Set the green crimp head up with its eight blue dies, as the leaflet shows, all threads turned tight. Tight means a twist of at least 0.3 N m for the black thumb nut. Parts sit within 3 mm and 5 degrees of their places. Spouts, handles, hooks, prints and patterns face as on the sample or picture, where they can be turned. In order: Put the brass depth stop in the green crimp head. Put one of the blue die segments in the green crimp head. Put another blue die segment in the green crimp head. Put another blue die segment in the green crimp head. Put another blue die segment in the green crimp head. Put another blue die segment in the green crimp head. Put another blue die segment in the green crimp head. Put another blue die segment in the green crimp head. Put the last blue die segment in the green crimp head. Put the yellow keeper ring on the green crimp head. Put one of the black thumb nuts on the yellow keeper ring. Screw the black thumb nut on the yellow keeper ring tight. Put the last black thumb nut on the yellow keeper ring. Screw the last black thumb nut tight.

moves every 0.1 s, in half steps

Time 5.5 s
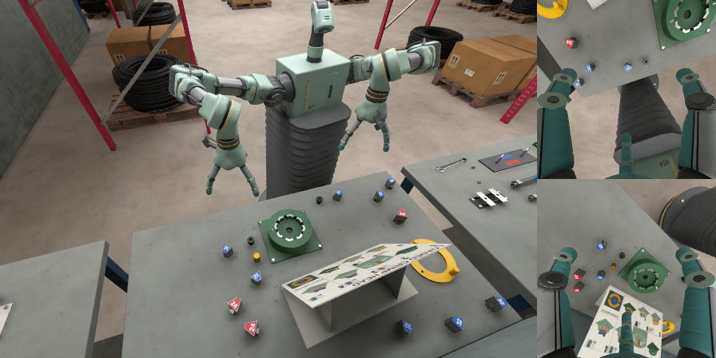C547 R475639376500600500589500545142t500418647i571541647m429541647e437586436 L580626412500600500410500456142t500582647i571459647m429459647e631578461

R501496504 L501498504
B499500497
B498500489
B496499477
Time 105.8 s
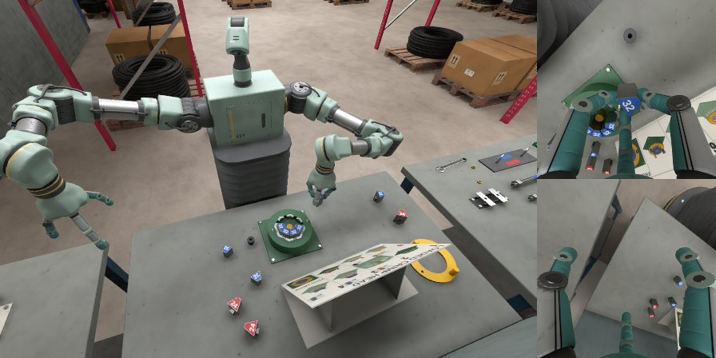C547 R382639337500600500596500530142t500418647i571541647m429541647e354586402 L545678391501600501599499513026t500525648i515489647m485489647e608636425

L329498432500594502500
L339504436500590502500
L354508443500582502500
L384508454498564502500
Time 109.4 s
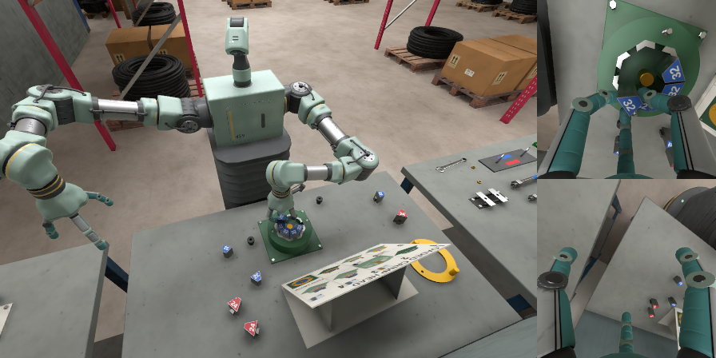C547 R382639337500600500596500530142t500418647i571541647m429541647e354586402 L512689377501600501588500452025t500526648i515490647m486490646e579638397

hold
hold
L499494504498498498500
L499494504499496496500
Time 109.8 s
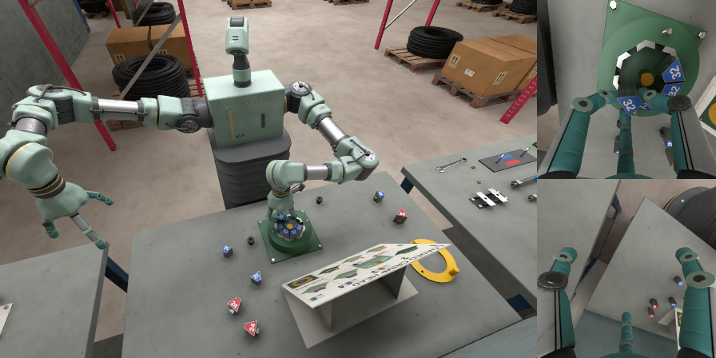C547 R382639337500600500596500530142t500418647i571541647m429541647e354586402 L512689378501600501588499453025t500526648i515490647m486490646e578638397

L497496506499496494500
L499498504499496494500
L499500504
L502502502
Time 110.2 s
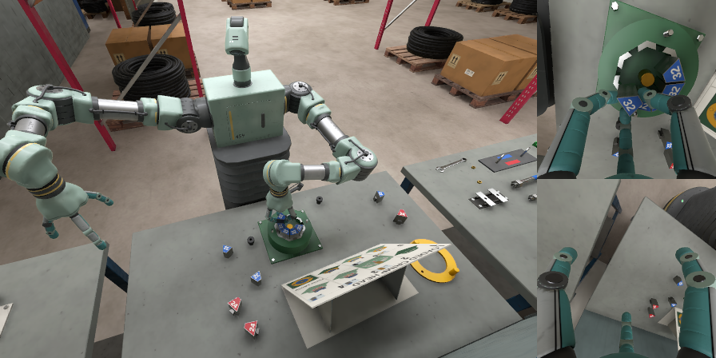C547 R382639337500600500596500530142t500418647i571541647m429541647e354586402 L512689378504600501589496454025t500526648i515490647m486490646e577637396

L501506504
L501510504
L501512504
L502514502
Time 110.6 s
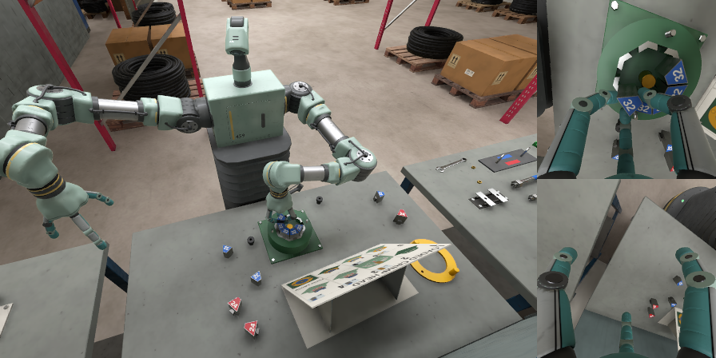C547 R382639337500600500596500530142t500418647i571541647m429541647e354586402 L512691378505600501589496454025t500526648i515490647m486490646e577638396

L500514502
L500514502
L502512502
L502512502
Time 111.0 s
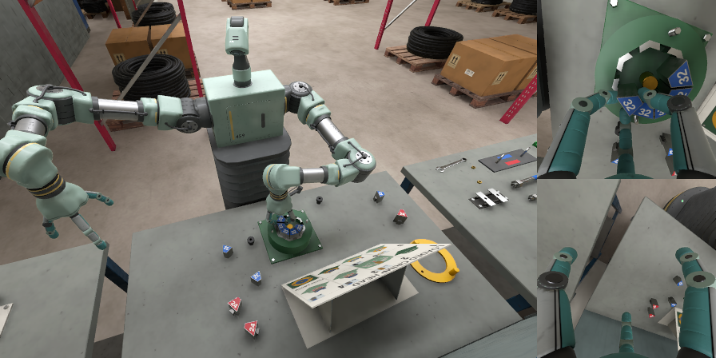C547 R382639337500600500596500530142t500418647i571541647m429541647e354586402 L512694378505600501589496454025t500526648i515490647m486490646e577640397

L502510502
L502508502
hold
hold
hold
